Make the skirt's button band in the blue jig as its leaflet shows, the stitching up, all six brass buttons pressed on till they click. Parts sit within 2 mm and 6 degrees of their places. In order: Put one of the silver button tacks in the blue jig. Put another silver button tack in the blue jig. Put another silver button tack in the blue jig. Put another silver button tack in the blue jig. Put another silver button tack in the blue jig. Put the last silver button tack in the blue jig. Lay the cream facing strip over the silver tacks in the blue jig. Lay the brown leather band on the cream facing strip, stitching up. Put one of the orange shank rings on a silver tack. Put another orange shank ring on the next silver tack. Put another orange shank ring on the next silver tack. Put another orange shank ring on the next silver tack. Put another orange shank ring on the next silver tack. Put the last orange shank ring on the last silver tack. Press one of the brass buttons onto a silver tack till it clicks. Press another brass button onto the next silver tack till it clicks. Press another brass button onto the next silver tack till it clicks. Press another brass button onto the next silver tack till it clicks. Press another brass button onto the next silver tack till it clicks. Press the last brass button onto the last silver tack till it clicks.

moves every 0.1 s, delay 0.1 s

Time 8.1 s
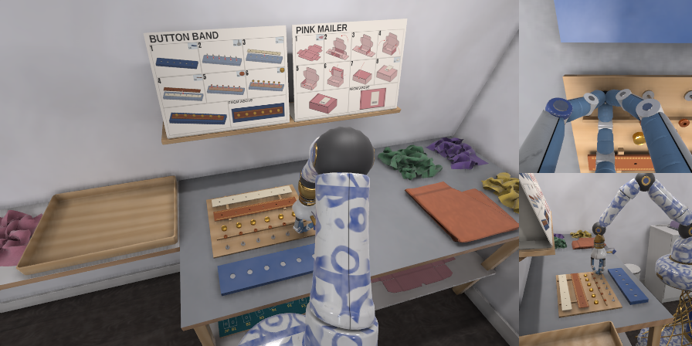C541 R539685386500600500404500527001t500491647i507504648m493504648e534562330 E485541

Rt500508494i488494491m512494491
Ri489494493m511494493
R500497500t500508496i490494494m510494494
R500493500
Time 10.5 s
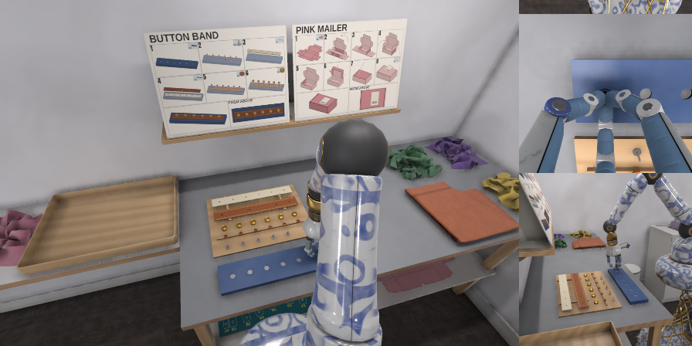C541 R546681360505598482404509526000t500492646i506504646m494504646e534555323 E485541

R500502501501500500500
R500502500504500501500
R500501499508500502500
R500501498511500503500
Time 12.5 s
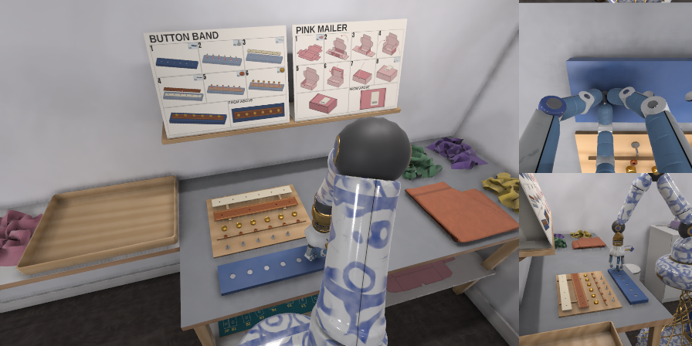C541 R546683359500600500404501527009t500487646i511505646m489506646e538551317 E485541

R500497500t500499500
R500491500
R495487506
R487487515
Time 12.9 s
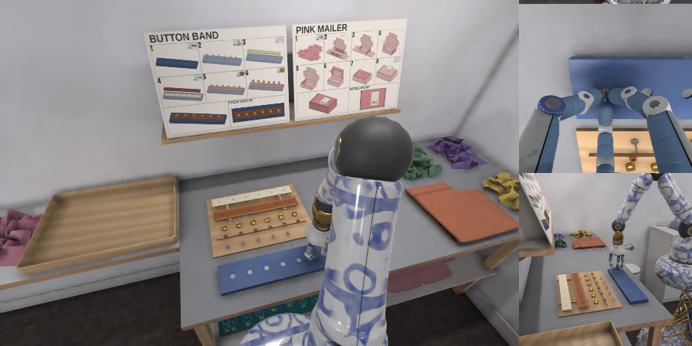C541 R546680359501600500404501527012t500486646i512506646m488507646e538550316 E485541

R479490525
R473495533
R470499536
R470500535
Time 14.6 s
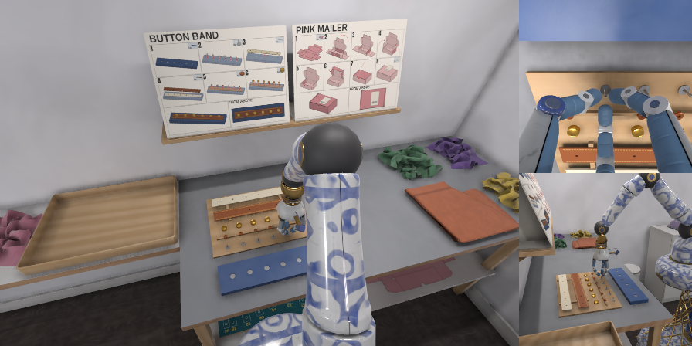C541 R526682382500600499404500527012t500486646i512506646m488507646e527559327 E485541

R500506500
hold
hold
R500500500
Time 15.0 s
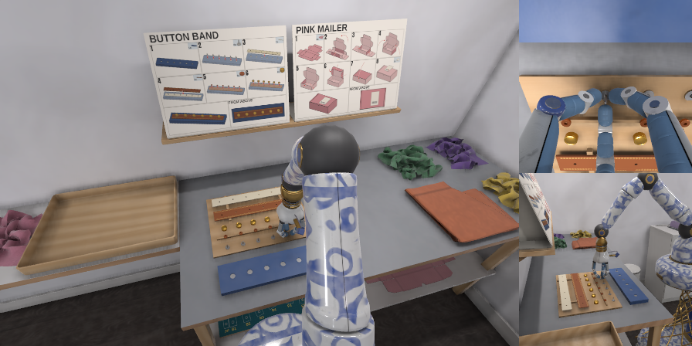C541 R526685382500600500404500527012t500486646i512506646m488507646e527561329 E485541

hold
Rt500502500i498499500m502499500
Rt500504500i496498500m504498500
Rt500504500i496498500
Rt500504500i496498500m504498500
Rt500504500i496498500m504498500
Rt500504500i496498500m504498500
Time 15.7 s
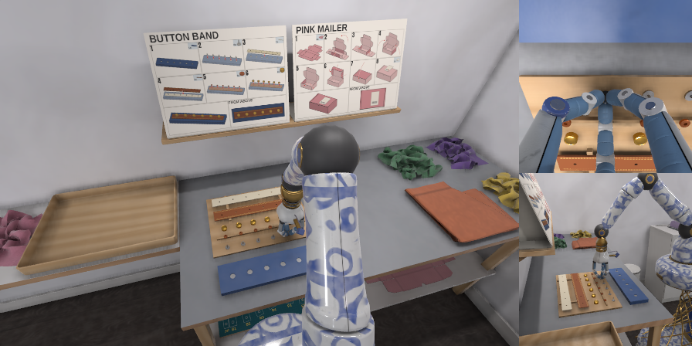C541 R526685382500600500404500527004t500490646i508505647m491505646e527561329 E485541

Rt500501500i498499499m502499499
Rt500504497i494497496m506497496
Rt500507495i490494493m510494493
Rt500508495i489494493m511494493
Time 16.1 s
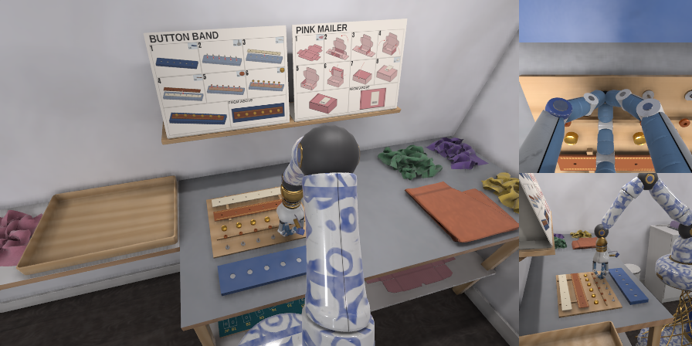C541 R526685382500600500404500527001t500491647i507504647m493504647e527561329 E485541

hold
R501496500m510494494
R501490499
R502484492498500500500
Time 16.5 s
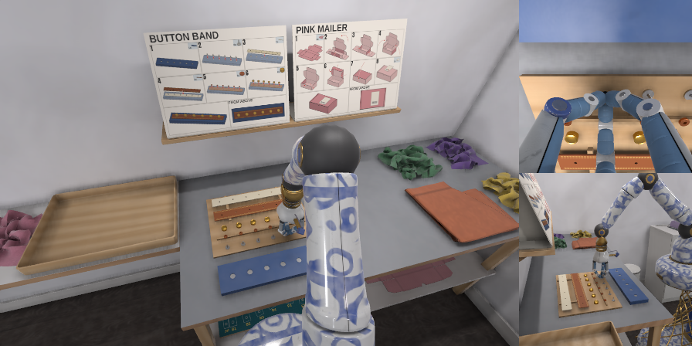C541 R526684382500600500404500527000t500492646i506504646m494504646e528560329 E485541

R504480483496500499500e497486485
R508485470494500498500
R510492461493500498500
R510497459492500498500
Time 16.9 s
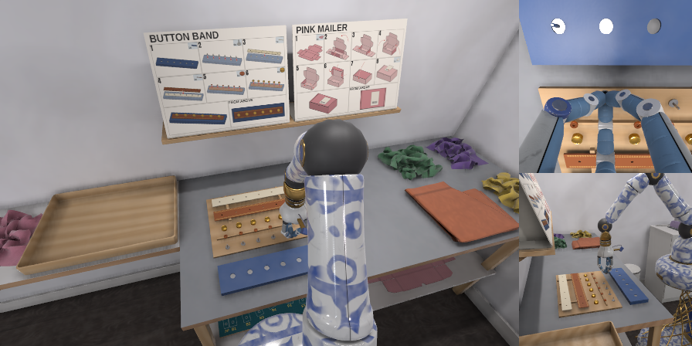C541 R528677375502600495404503527000t500492646i506504646m494504646e527555323 E485541

R510499463492500498500
R507500472493500498500
R505500480494500499500
R503500490496500499500
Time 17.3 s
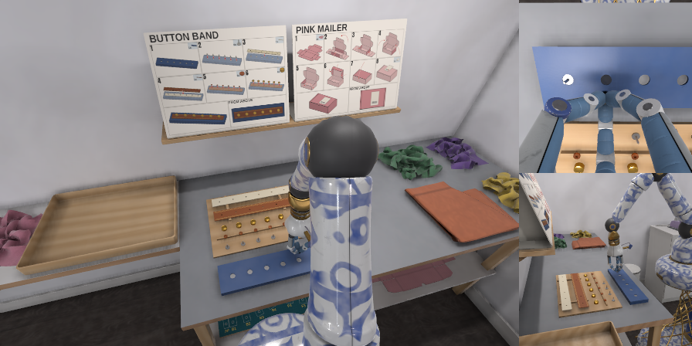C541 R532677359504599484404508526000t500492646i506504646m494504646e528551318 E485541

hold
R500500500499500500500
hold
R500501500
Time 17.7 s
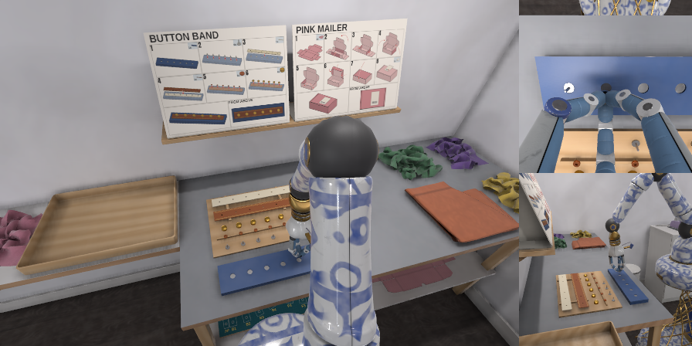C541 R532677357505598482404509526000t500492646i506504646m494504646e528551318 E485541

R499505499
R499509497
R500510497
R500509498
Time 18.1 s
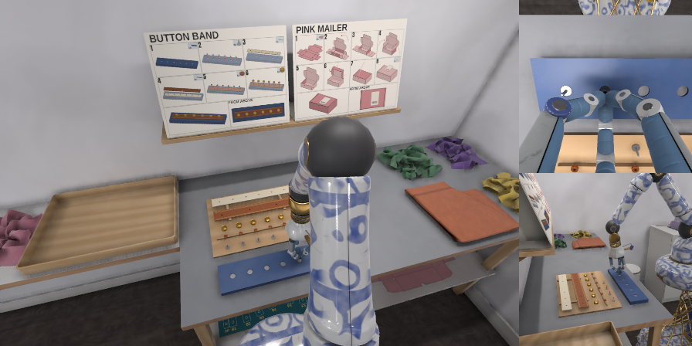C541 R532679356505598482404510526000t500492646i506504646m494504646e528552320 E485541

R500506499
R500504500
R500503501501500500500
R500502501503500501500
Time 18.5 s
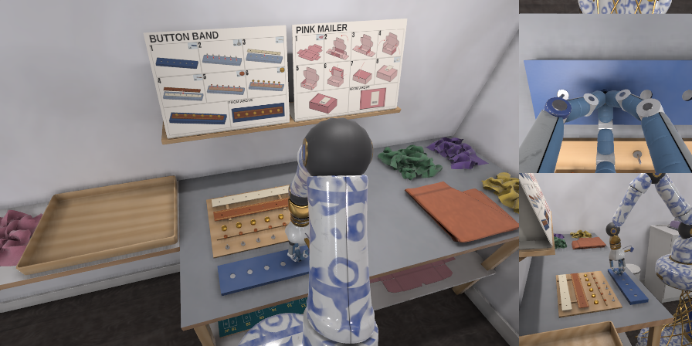C541 R532682356505598482404509526000t500492646i506504646m494504646e528554321 E485541

R500501499506500502500
R501501498510500502500
R501501497511500503500
R501501496511500503500
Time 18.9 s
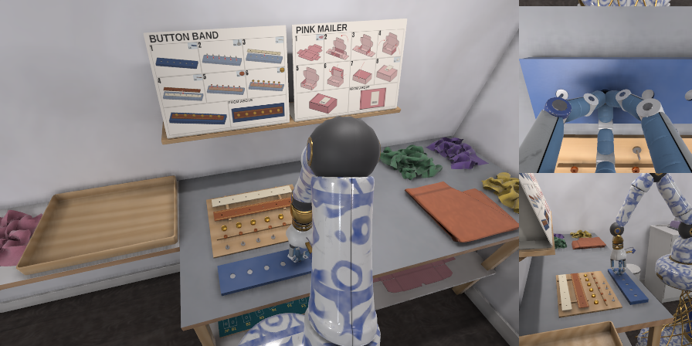C541 R532683356503599490404505527000t500492646i506504646m494504646e529552319 E485541

hold
R500500499i491493494m509493494
hold
hold
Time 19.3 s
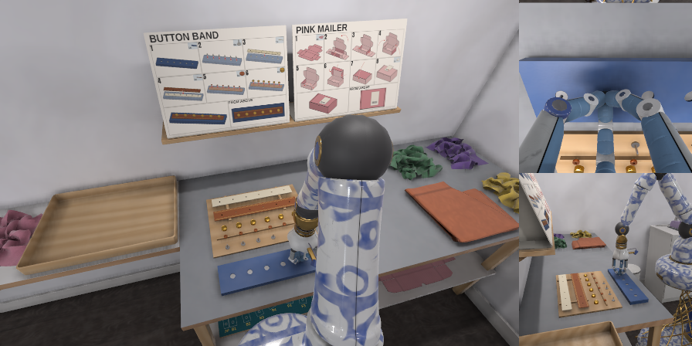C541 R532683356500600500404500527000t500492646i507503646m494503646e531549316 E485541

Rt500504498i495497497m505497497
Rt500501500i500501500m500501500
Rt500499500i501501500m499501500
Rt500498500i501501500m499501500
Rt500498500i502501500m498501500
Rt500497500i502502500m498501500
Ri502502500m498501500
Ri503502500m497502500
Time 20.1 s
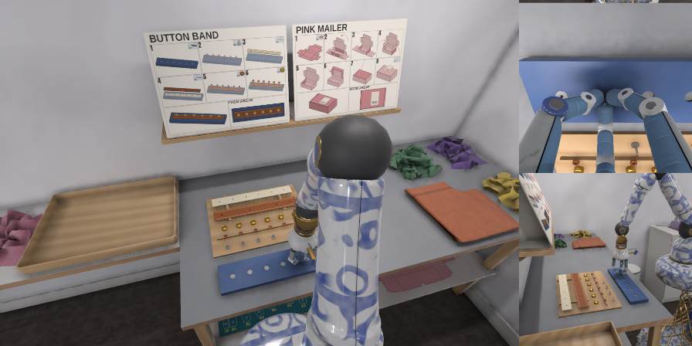C541 R532683356500600500404500527006t500488646i509505646m491505646e531549316 E485541

Rt500499500
Rt500499500
R500496500
R500491500
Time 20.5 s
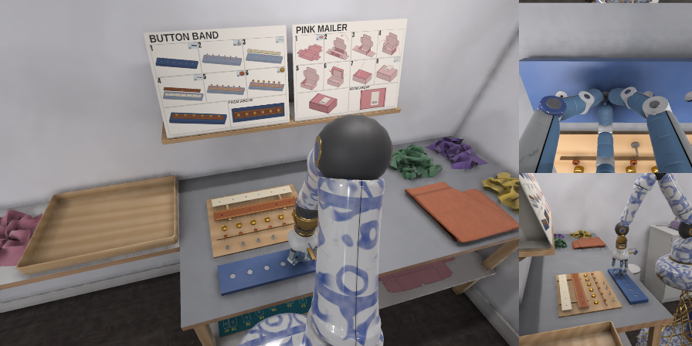C541 R532683356500600500404500527011t500487646i512507646m488507646e531549316 E485541

R495487505
R487487515
R479490526
R473495534
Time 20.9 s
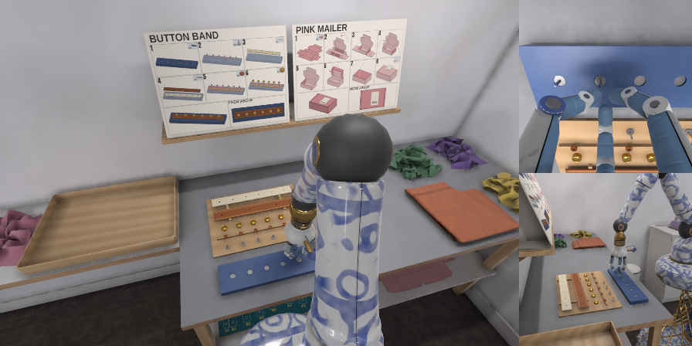C541 R529678360500600500404500527011t500486646i512507646m488507646e529548314 E485541

R470499536
R470501535501500500500
R475500529
R482500521
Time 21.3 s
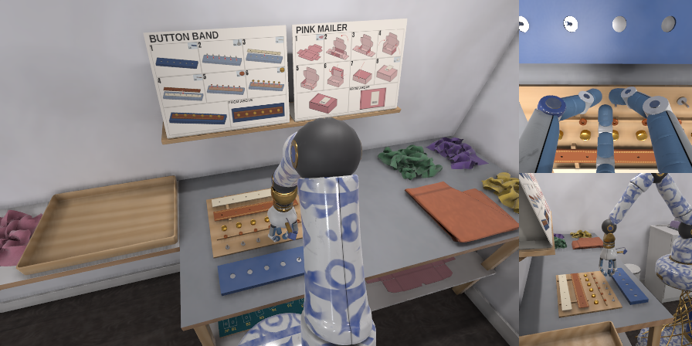C541 R516677374501600499404501527011t500486646i512507646m488507646e523553320 E485541

R489500513
hold
hold
hold
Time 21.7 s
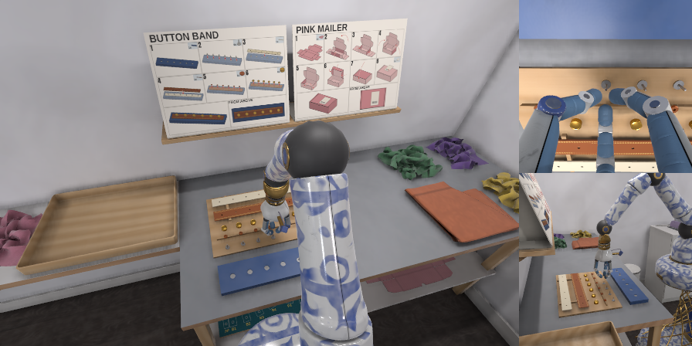C541 R513677379500600500404500527011t500486646i512507646m488507646e521556323 E485541

R500507500
R499514500
R500516500
R500514499
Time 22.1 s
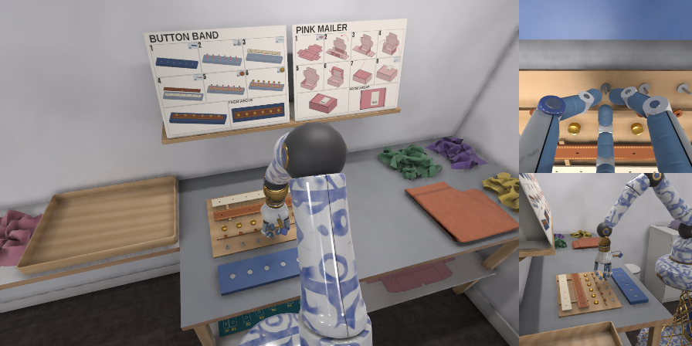C541 R512681379500600500404500527011t500486646i512507646m488507646e521557325 E485541

R500509499
R500506499
hold
hold
